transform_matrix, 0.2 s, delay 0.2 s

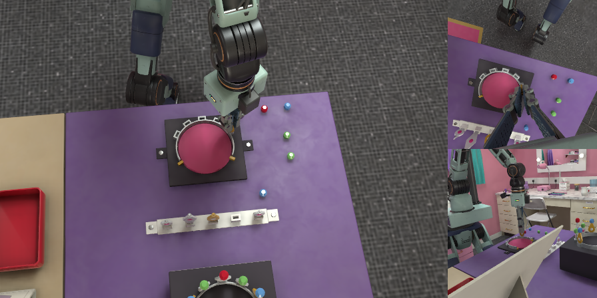R 441 134 64, -1 1 -100, -69 73 1, 6. Camera 866 126 947, -38 0 -93, -11 99 4
matrix: -0.728 -0.686 -0.008 0.441 -0.686 0.728 0.010 0.134 -0.001 0.012 -1.000 0.064; gripper: 0.006

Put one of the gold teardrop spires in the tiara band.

matrix: -0.728 -0.686 -0.008 0.441 -0.686 0.728 0.009 0.134 -0.001 0.012 -1.000 0.061; gripper: 0.000
